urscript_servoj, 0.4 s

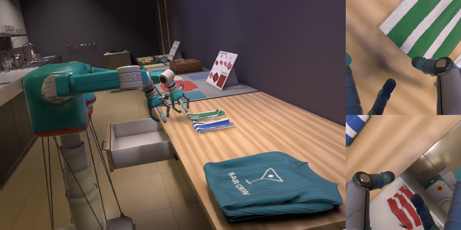R joints 89 43 -85 107 -108 75 85, 484 -106 900, 32 1 -95, -95 -1 -32, 37, tips 0 -25 123, 96 0 109, 0 25 123, -91 0 113. L joints 71 23 -54 64 51 -81 -129, 634 113 867, 36 0 -93, 93 3 36, 36, tips 0 25 123, 96 0 109, 0 -25 123, -95 0 110. Torso joints 412. Base. Camera 325 -1601 1357, 13 95 -29, 98 -17 -11
servoj([1.5477, 0.7487, -1.4792, 1.8613, -1.8846, 1.3034, 1.4853]) # right
rq_move(180) # right
set_thumb([0.000, -0.025, 0.123]) # right
set_index([0.096, 0.000, 0.109]) # right
set_middle([0.000, 0.025, 0.123]) # right
set_ring([-0.091, 0.000, 0.113]) # right
servoj([1.2395, 0.4031, -0.9486, 1.1178, 0.8862, -1.4130, -2.2535]) # left
rq_move(181) # left
set_thumb([0.000, 0.025, 0.123]) # left
set_index([0.096, 0.000, 0.109]) # left
set_middle([0.000, -0.025, 0.123]) # left
set_ring([-0.095, 0.000, 0.110]) # left
set_torso([0.412])
set_base([0.000, 0.000, 0.0000])

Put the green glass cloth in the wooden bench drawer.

set_ring([-0.095, 0.000, 0.110]) # right
servoj([1.2601, 0.3701, -0.9451, 1.0135, 0.9004, -1.3776, -2.3090]) # left
rq_move(182) # left
set_ring([-0.097, 0.000, 0.108]) # left
set_base([0.000, 0.000, 0.0001])
